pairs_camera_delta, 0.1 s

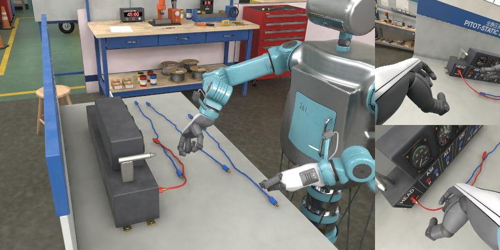R 5 95 1093, -12 90 -43, -57 29 77, 25, tips 16 19 106, 17 75 108, 7 44 74. L 217 146 932, -51 22 83, 80 -25 55, 24, tips 16 -19 106, 17 -74 107, 6 -44 74. Base. Camera 710, 2 -90 -44

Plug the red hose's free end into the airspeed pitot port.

R: position x=+0 y=+0 z=+0 grip=-1 thumb thumb_x=+0 thumb_y=+0 thumb_z=+0 index index_x=+1 index_y=+0 index_z=+0 middle middle_x=+0 middle_y=+0 middle_z=+0 | L: position x=+0 y=+0 z=+1 grip=+1 thumb thumb_x=+0 thumb_y=+0 thumb_z=+0 index index_x=+0 index_y=+0 index_z=+1 middle middle_x=+0 middle_y=+0 middle_z=+1 | base forward=+0 left=-13 turn_left=+0.0
